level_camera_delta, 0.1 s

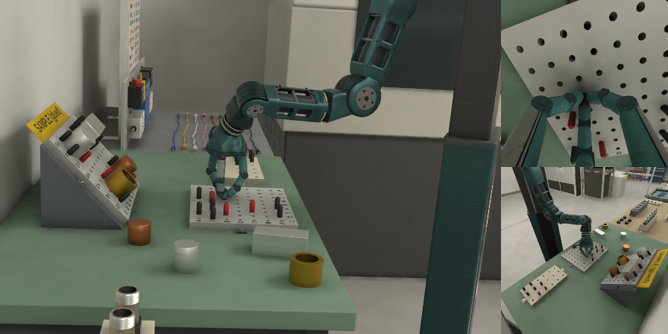R -35 464 1603, 0 100 0, 74 0 -68, 6, tips 0 -11 152, 11 6 151, -9 5 152. Base. Camera 499, 1 24 97, 100 -6 0

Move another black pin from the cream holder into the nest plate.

R500500500500500500501t500499500i501500500m499500500 B500500500
